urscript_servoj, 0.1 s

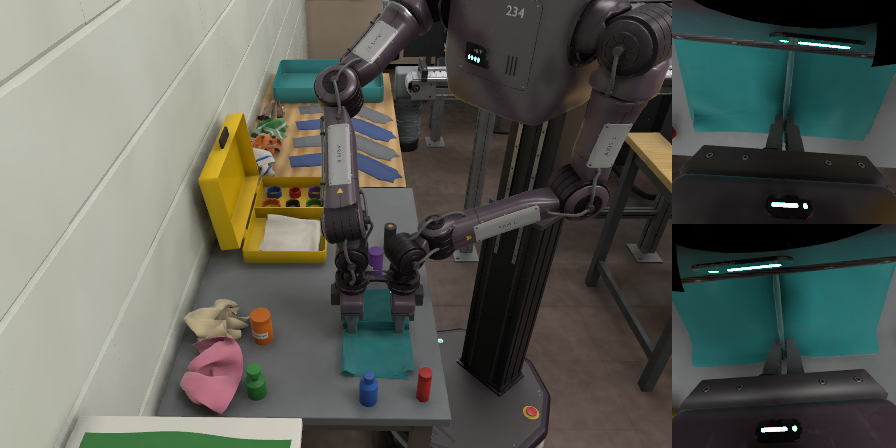R joints 59 4 -111 52 -53 -11 0, 451 -36 14, 0 0 -100, 64 77 0, 7. L joints -3 -3 -32 77 17 -75 -25, 371 30 14, 0 -1 -100, -64 -77 0, 4. Torso joints 928. Base. Camera 991 610 905, -50 -64 -59, -78 62 -2
servoj([1.0297, 0.0781, -1.9353, 0.9101, -0.9288, -0.1917, -0.0033]) # right
rq_move(240) # right
servoj([-0.0589, -0.0552, -0.5519, 1.3519, 0.3000, -1.3123, -0.4401]) # left
rq_move(246) # left
set_torso([0.928])
set_base([0.000, 0.000, 0.0000])

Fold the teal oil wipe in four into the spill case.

servoj([1.0338, 0.0840, -1.9332, 0.9214, -0.9335, -0.1928, 0.0004]) # right
rq_move(238) # right
servoj([-0.0711, -0.0876, -0.5413, 1.3486, 0.4335, -1.3024, -0.5823]) # left
rq_move(248) # left
